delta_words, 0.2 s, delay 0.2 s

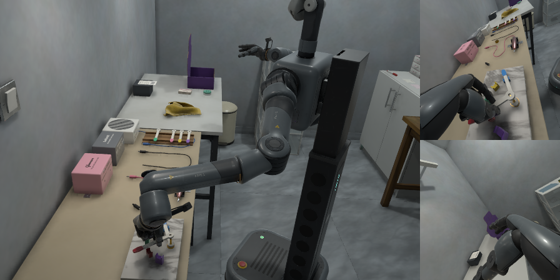R 187 433 1853, -96 26 13, 11 -10 99, 96, tips 17 -13 122, 29 106 123, 6 107 125, -18 107 121. L -126 751 773, 13 99 0, 56 -7 -83, 0, tips 24 -36 124, 25 -61 124, 6 -36 73, -12 -33 68. Camera 818, 2 46 89, 100 -5 0

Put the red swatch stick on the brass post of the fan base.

R right 0 L right 1 down 3 near 1 tipaway 0t500494498i500505498m500500501r500500501
